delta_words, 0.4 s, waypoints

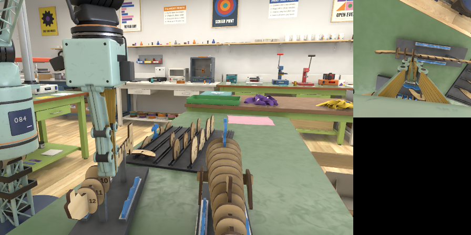R -141 199 452, 0 100 0, 4 0 100, 4. Camera 363, 0 22 98, 100 0 0

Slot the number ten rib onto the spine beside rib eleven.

R right 1 down 11 tipaway 0 close 4
